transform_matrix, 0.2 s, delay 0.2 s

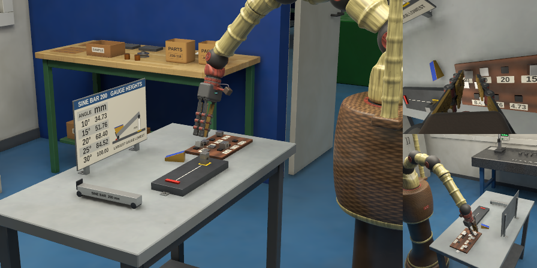R 759 19 72, 0 32 -95, 1 -95 -32, 31. Camera -655 1822 777, 59 -75 -30, -79 -62 0
matrix: 1.000 0.009 -0.002 0.759 0.009 -0.947 0.321 0.019 0.001 -0.321 -0.947 0.072; gripper: 0.031

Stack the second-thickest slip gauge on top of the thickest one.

matrix: 1.000 0.009 -0.003 0.760 0.009 -0.947 0.321 0.025 0.000 -0.321 -0.947 0.061
